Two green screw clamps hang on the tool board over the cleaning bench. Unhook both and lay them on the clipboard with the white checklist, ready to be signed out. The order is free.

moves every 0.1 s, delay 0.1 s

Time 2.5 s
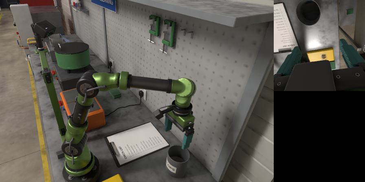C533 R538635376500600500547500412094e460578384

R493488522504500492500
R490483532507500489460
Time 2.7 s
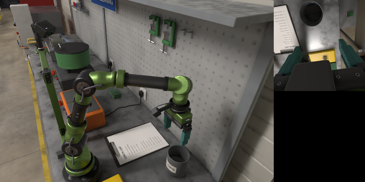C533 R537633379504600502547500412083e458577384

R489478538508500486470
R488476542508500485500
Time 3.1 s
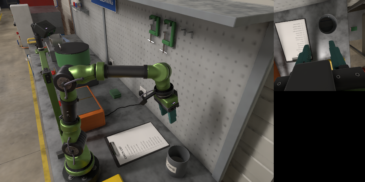C533 R532623397526596514547500412045e441574386

R488473543509500484500
R488473543509500484500
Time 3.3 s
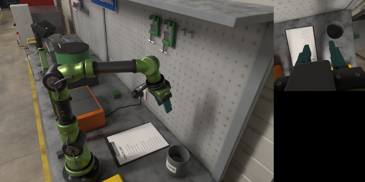C533 R529617406537591520547500412045e433574386

R488473543509499484500
R488473543509499485500
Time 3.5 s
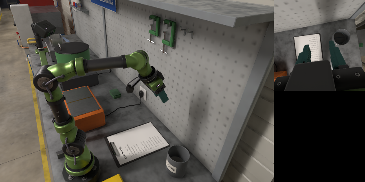C533 R526611416548584526547500412045e425574386

R488473543509500485500
R488472543509500484500
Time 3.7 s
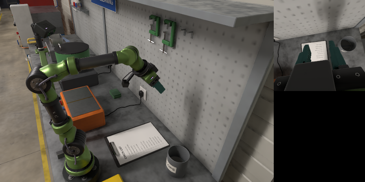C533 R523605425557576531548500412045e419575385

R488471543508500484500
R488472543508500485500
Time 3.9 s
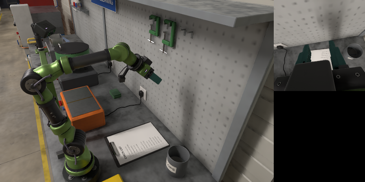C533 R521599435566566536548500412045e414577385

R489471543509500484500e484505508
R489471543509499484500e485505511
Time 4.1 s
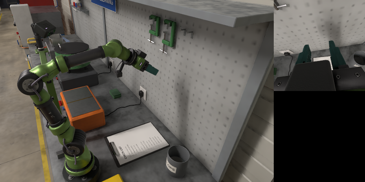C533 R518593445573556539547500412045e410578386

R489470543509499484500
R490470542509500484500
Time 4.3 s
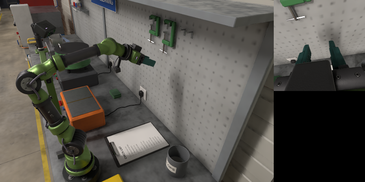C533 R516586454579544543548500412045e407579388

R490470542509500484500
R490469542509500484500
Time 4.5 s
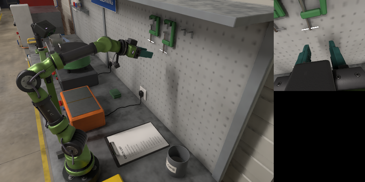C533 R514580463584531545548500412045e405580392

R491470540508500485500
R492473537507499486500
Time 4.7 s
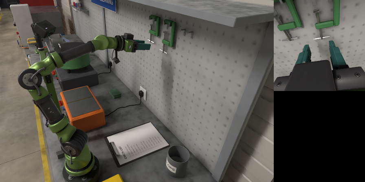C533 R512573473587518547547500412045e402582398

R494479530506499489500
R496485521505500492500
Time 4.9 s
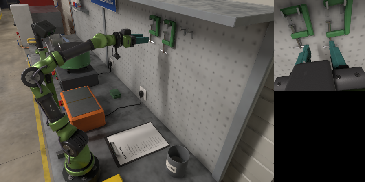C533 R510567481588507548548500412045e401584405

R498491512503500495500
R499497505
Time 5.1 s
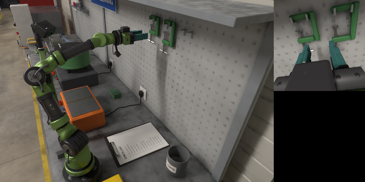C533 R509564485588501548548500412045e400586411

hold
hold
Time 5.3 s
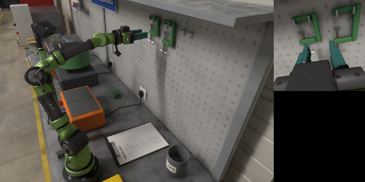C533 R509564485588500548548500412045e400587412

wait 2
Re503496494
hold
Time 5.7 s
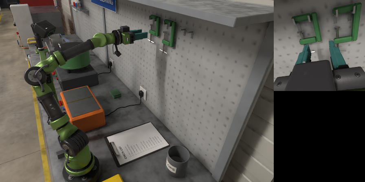C533 R509564485588500548548500412045e400587412

R500500500e505495492
Re506494490
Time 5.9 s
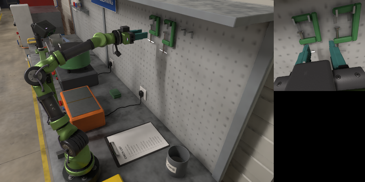C533 R509564485588500548548500412045e401586410

hold
Re505495492
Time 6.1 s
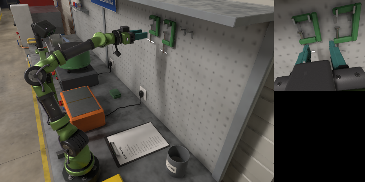C533 R509564485588500548548500412045e402584408

Re507494490
Re507494490
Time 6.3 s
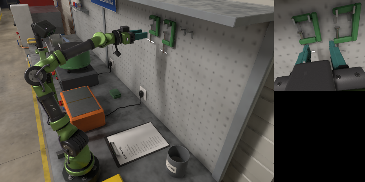C533 R509564485588500548548500412045e403584407

Re507494491
Re508494490
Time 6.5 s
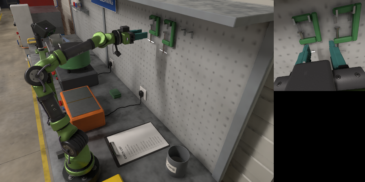C533 R509564485588500548548500412045e405582405

Re509494490
Re509494490
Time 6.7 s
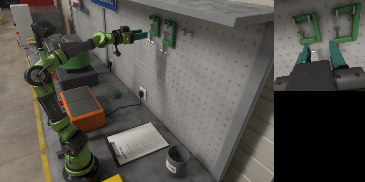C533 R509564485588500548548500412045e407581402

Re511494489
Re512494488
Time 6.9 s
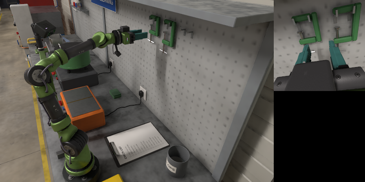C533 R509564485588500548548500412045e409580400

Re513494488
Re515494487
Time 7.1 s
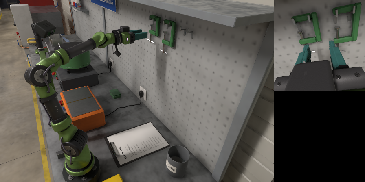C533 R509564485588500548548500412045e411578397

Re516494487
Re516495488
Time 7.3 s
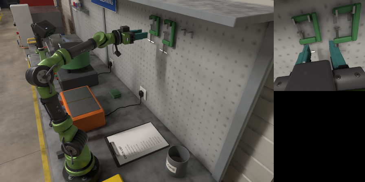C533 R509564485588500548548500412045e415577395

R500499500e515496490
Re514497491
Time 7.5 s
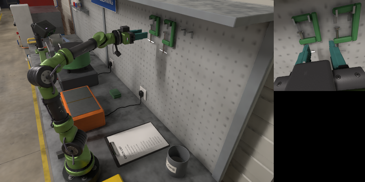C533 R509564485588500548548500412045e418576392

R504499502e518497494
R511497507e525497500
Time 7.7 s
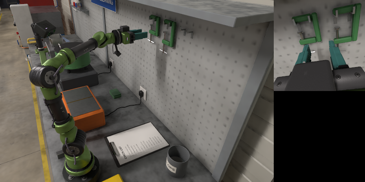C533 R509564485588500548548500412045e421575390

R520495513
R529494518
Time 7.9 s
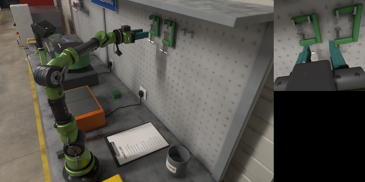C533 R511563486588500548548500412045e427574390

R532495519
R527498516
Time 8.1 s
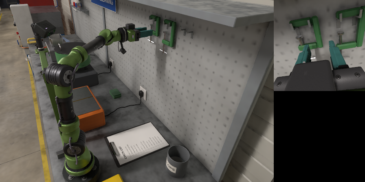C533 R518562490588500548548500412045e437574392

R521499513
R517500509
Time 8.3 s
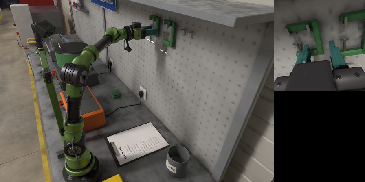C533 R524561494588500548548500412045e447575395

R511500506
R505500503
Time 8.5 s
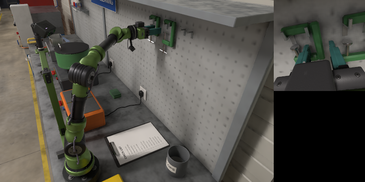C533 R528561496588500548548500412045e452577397

hold
hold
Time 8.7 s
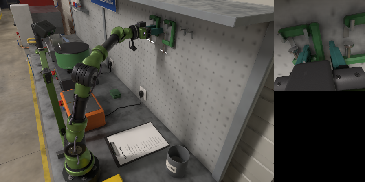C533 R529561497588500548548500412045e453577398

R499500500500500500460
R500500500500500500460
R500500500500500500460
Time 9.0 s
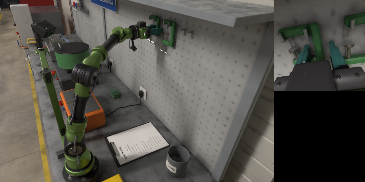C533 R529561497588500548548500412045e453577398

hold
R500500500500500500469
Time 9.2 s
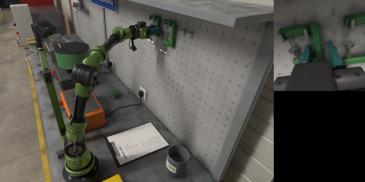C533 R529561497588500548548500412031e453577398

hold
hold
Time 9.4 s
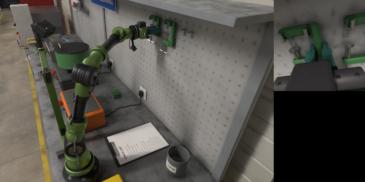C533 R529561497588500548548500412018e453577398

R500495500
R500490500
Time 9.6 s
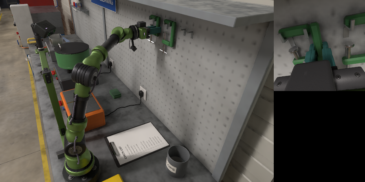C533 R529561497588500548548500412018e453577398

R499487500
R498488500
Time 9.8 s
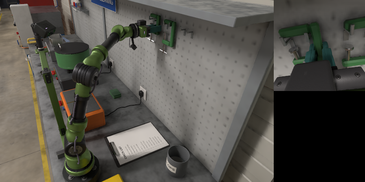C533 R529559497588501548548500412018e454577398

R493492496
R486497492
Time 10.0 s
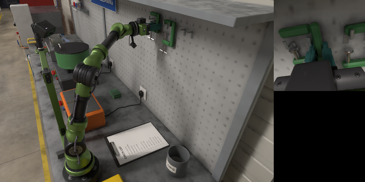C533 R529557497588501548548500412018e454577398

R479499488
R475502485500500502500
